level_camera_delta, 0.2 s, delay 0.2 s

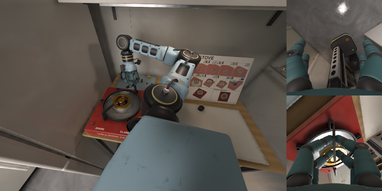R -69 386 444, 9 94 -31, 75 -27 -61, 0, tips 19 -8 130, 19 8 131, -19 9 130, -19 -8 131. L -221 261 -495, 3 100 -8, -66 8 75, 112, tips 19 66 131, 19 -66 131, -19 -66 131, -19 66 131. Base. Head -75 48. Camera 1395, 0 74 67, 100 0 0

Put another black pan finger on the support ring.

R500505507500500500500t500513494i500477487m500479489r500522488 L500500500 B500500500 E501500
